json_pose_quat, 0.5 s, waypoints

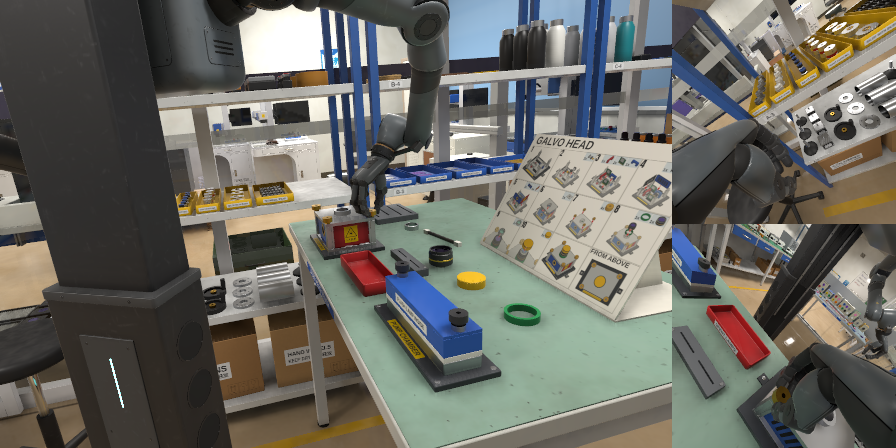R 433 -276 107, 1 0 -100, -77 64 -1, 16, tips 16 31 123, 25 65 124, 6 62 123, -13 41 63. L 301 375 88, 0 -1 -100, -71 -70 1, 12, tips 16 -32 123, 25 -61 124, 6 -61 125, -13 -40 67. Base. Camera -589 -522 377, 91 31 -28, 30 -95 -8
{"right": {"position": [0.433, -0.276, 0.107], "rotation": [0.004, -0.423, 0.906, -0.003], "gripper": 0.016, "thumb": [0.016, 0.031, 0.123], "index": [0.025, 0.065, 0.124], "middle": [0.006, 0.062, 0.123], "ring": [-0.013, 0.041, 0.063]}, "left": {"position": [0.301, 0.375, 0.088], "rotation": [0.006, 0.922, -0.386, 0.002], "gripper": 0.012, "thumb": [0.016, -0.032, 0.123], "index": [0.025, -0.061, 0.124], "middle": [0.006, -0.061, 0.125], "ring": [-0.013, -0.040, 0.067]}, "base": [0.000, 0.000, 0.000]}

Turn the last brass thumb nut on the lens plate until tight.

{"right": {"position": [0.431, -0.272, 0.107], "rotation": [0.002, 0.115, 0.993, -0.002], "gripper": 0.002, "thumb": [0.019, 0.046, 0.118], "index": [0.025, 0.058, 0.122], "middle": [0.006, 0.058, 0.122], "ring": [-0.013, 0.041, 0.058]}, "left": {"rotation": [0.006, 0.922, -0.386, 0.003], "middle": [0.006, -0.061, 0.124]}}
